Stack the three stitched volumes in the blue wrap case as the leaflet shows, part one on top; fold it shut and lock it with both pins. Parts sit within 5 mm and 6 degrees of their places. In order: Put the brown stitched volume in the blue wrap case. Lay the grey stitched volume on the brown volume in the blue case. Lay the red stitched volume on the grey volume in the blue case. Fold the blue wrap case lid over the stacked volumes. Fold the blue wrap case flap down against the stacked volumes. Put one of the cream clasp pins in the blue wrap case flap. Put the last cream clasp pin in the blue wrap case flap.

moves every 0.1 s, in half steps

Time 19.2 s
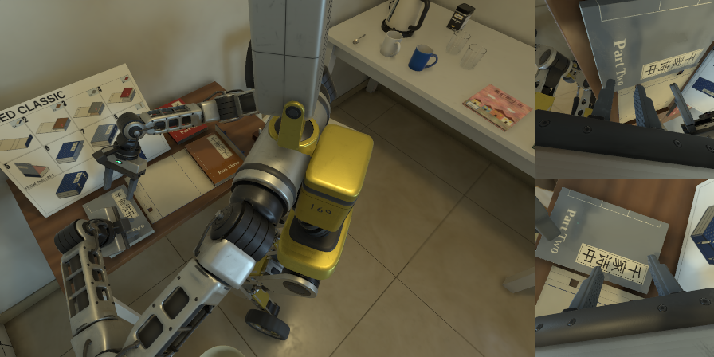C556 R405693366467582453409487540063e485661428 L423695340513584553460456580028e455646252

R457504496463546479500 L500498478508492479500
R458504494465546480500 L500496478508490479500
R458502494465544480500 L501496476509492482500
R460502495467540481500 L500496478509492482500
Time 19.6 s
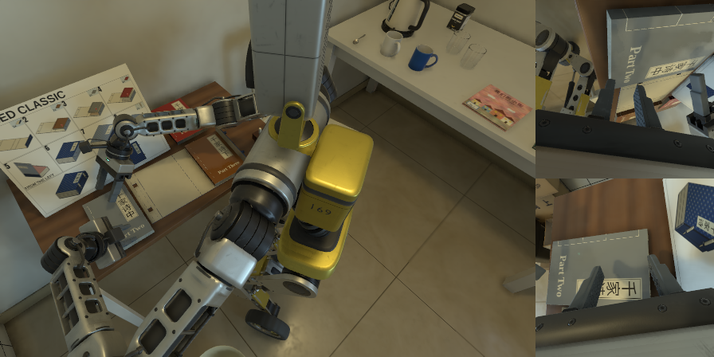C556 R396694365462573443428515568063e484662422 L423694335522577559449457574028e458644249

R474500498479526489500 L500498487
R491500500 L500498496502498496500
hold
hold
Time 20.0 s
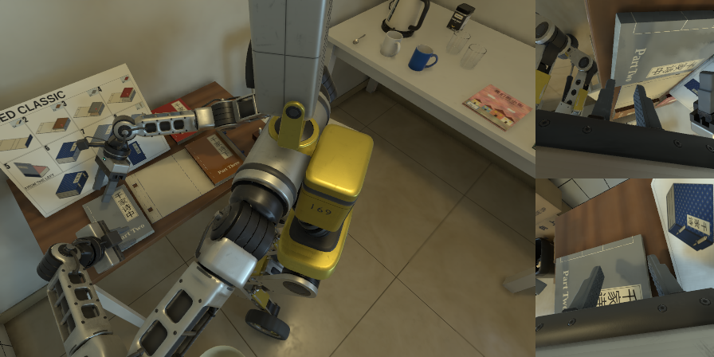C556 R393694365460571442434522572063e483662420 L423694334523576561446458573028e458643248

R502520501500500500500 L502522501500502500500
R504538500 L503540504
R507538495 L498540508
R507524490 L493526510
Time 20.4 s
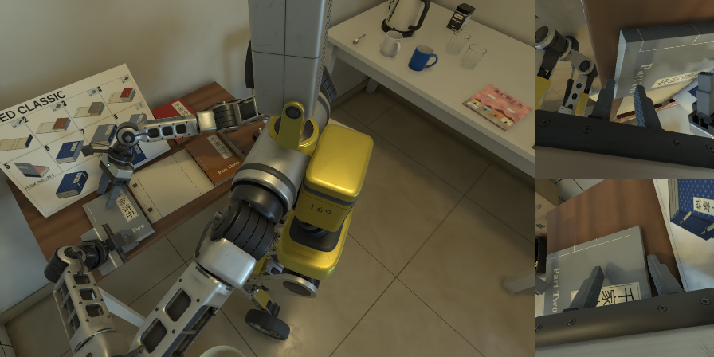C556 R394700364460571442434522572063e484664419 L423701335524576561446458573028e458646249

R512514486 L490514515
R515504483 L486502518
R514484480 L485480517
R513464480 L486460515
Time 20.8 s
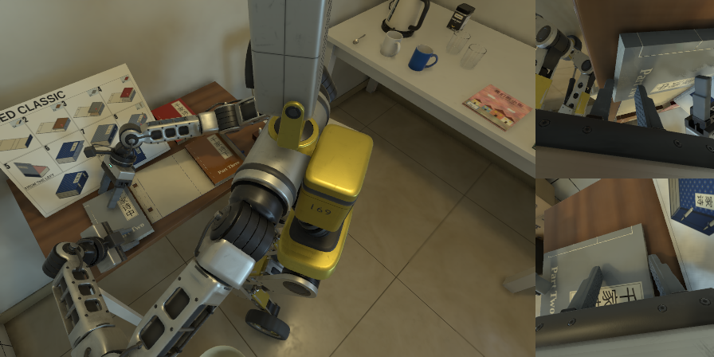C556 R395699364458571444435519574066e486665420 L422700336526577559446461575030e456648251

R512464477 L488460514
hold
hold
hold
R544494507 L518488543506502505500
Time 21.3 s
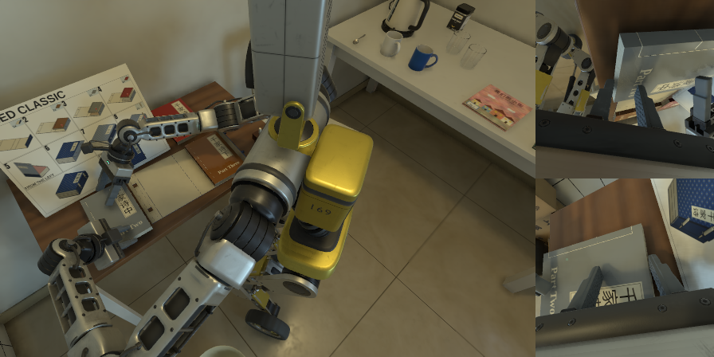C556 R395696364458572445435519574066e485664421 L422697336526577558446462575030e456646251

R574490535e551542558 L550484573506506505500
R589490550e565546567 L566482585508506506500
R588490547494496495500e567536563 L566484583508504506500
R588492547 L564484582506504505500
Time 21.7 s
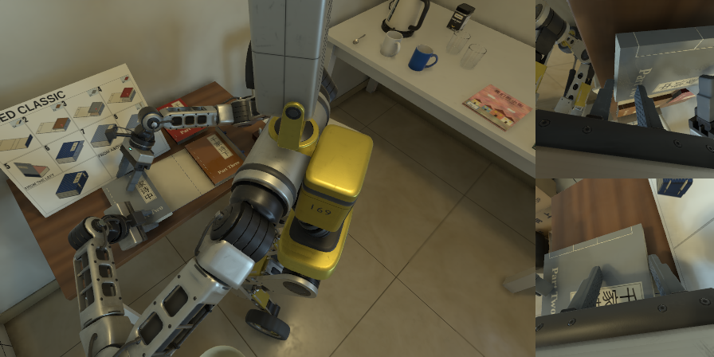C556 R407694376457572445436518574066e498672436 L435696347529577557450461578030e454650254

R587494549 L565482585506504505500
R587494549 L565484585509506505500
R587494549 L564486582509506505500
R589496550 L564486582506504505500
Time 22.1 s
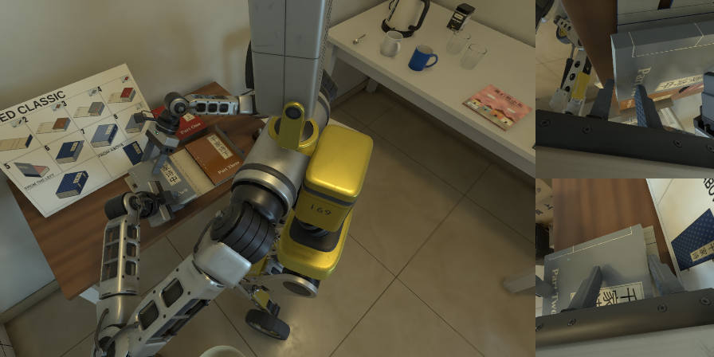C556 R425692393457572445436519575066e513674449 L453694364533577555455461581030e450657264

R589498550 L564486582506504505500
R589498550 L564488582509504505500
R587498549 L564490582509504505500
R587500549496496495500 L564490582506504505500
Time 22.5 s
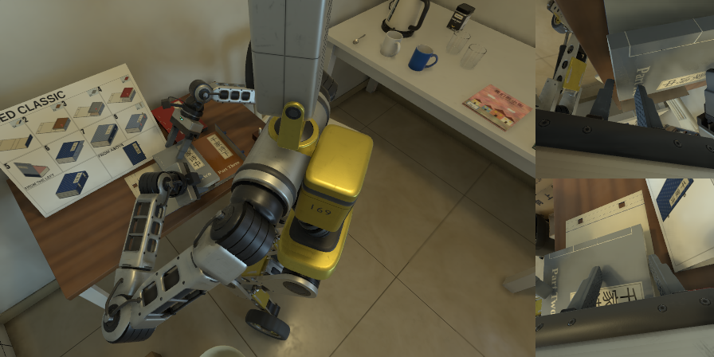C556 R442691408457572445436519575066e531671461 L470693379536576554459461583030e447665279

R589502550e595476533 L564492582506504505500
R589502550 L563494579506504505500
R583506544 L559498575506504505500
R557522525 L533512555e507516553
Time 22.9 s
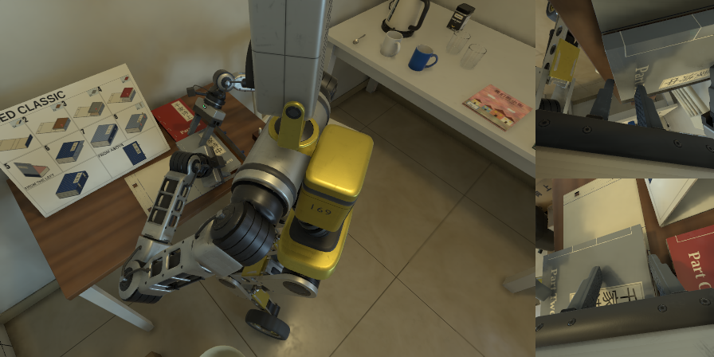C556 R458692422456572446436518575066e551664468 L486693394539577551464461585030e447672299

R530534502 L507526530
R516526495 L496520512
R510512498 L502506505
R504504505 L504498500
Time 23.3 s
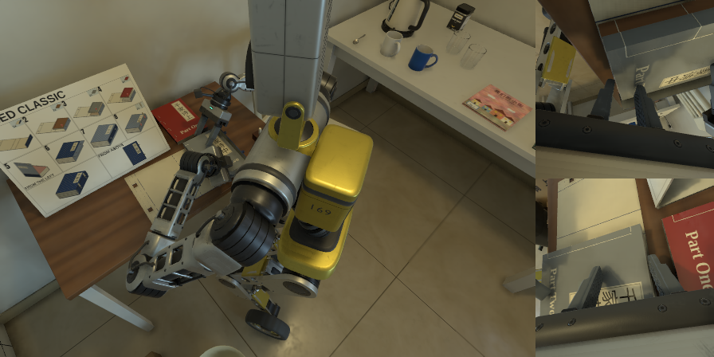C556 R461696425457572445436519574064e555663468 L489697396538576552464460584029e449674300

R498496508 L507494495
R495472509 L506472492
R496450507498500499500 L505452494
R498462504 L502462496
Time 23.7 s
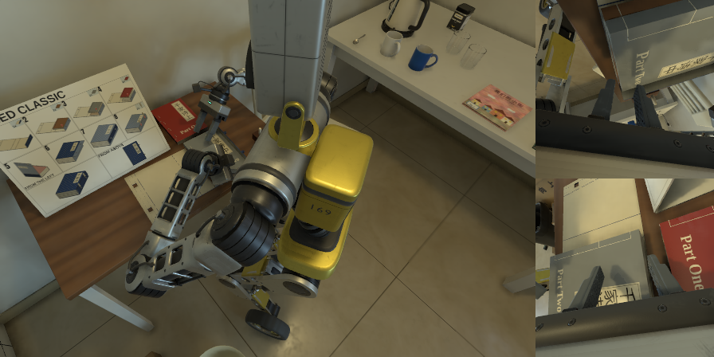C556 R460691426459571443435521573063e553661469 L490691395536576554464458583028e448673301

L501486498
hold
hold
R484504532500526496477
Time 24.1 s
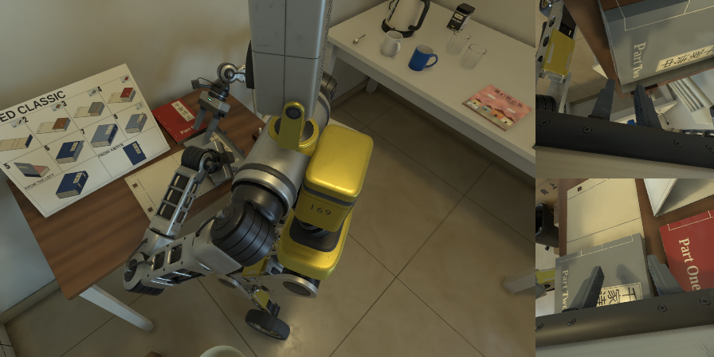C556 R460689427459571443435522573063e553661470 L490690395536576554464458583028e448673301

R467510564501552489500
R463514578502560487500
R463512578503562490500
R465512578503562490500
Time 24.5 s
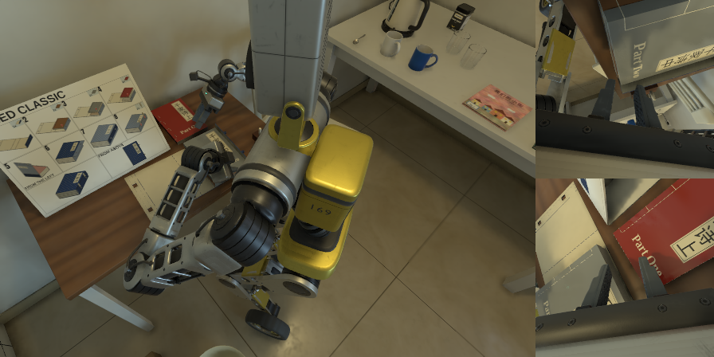C556 R453692442445576464473525593040e554659471 L490690395536576554464458583028e448673301

R465512578502562487500
R467514578502562487500
R468514576504562488500
R470512577504562488500
